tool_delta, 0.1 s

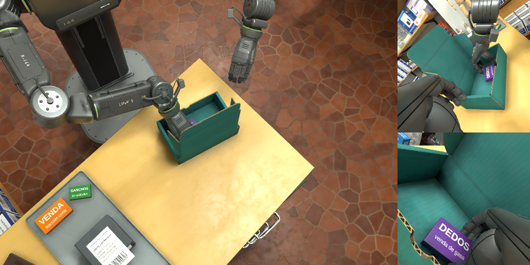R -32 1165 436, 0 100 0, 66 0 -75, 41, tips 12 13 105, 18 66 105, 3 67 105, -11 62 103, -23 63 91. L 126 1054 601, -6 98 -16, 33 17 93, 57, tips 12 -5 104, 18 -74 105, 4 -74 105, -11 -75 102, -23 -76 91. Base. Camera 1184, 1 94 35, 100 -1 0

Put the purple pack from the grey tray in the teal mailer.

R500500503500500500485t501511499i499492499m500496499r500500500l500500500 L500500500500500500501t500501500i500500500r500501500l500500500 B500500500
